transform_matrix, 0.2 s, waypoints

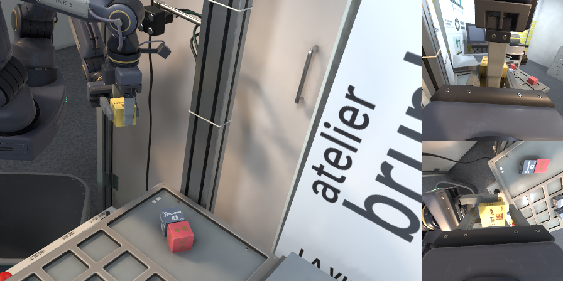R 385 -394 255, 0 0 -100, 33 -94 0, 74. L 386 -396 249, 34 -94 0, -94 -34 0, 47. Camera 422 -1277 792, 16 81 -56, 99 -11 13
right matrix: 0.944 0.331 0.001 0.385 0.331 -0.944 0.001 -0.394 0.001 -0.001 -1.000 0.255; gripper: 0.074
left matrix: -0.002 -0.942 0.336 0.386 -0.003 -0.336 -0.942 -0.396 1.000 -0.003 -0.002 0.249; gripper: 0.047

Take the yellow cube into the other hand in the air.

right matrix: 0.943 0.332 0.001 0.385 0.332 -0.943 -0.001 -0.394 0.001 0.001 -1.000 0.255
left matrix: -0.002 -0.942 0.336 0.385 -0.002 -0.336 -0.942 -0.396 1.000 -0.003 -0.001 0.249; gripper: 0.045
